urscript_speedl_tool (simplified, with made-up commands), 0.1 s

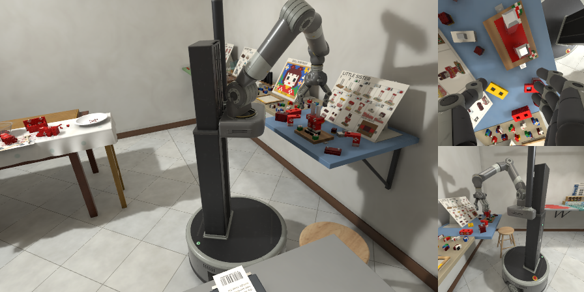R 476 495 1424, -1 100 0, -99 -1 11, 98, tips 0 -62 176, 30 60 178, 0 59 178, -30 59 178. Base. Camera 1427, -3 45 89, 100 7 0

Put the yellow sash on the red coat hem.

speedl(in_tool([-0.192, -0.063, 0.087, 0.07, 0.04, 0.84]), a=5)
rq_move(90)
set_thumb([0.000, 0.000, 0.000])
set_index([0.000, 0.000, 0.000])
set_middle([0.000, 0.000, 0.000])
set_ring([0.000, 0.000, 0.000])
set_base([0.000, 0.000, 0.00])
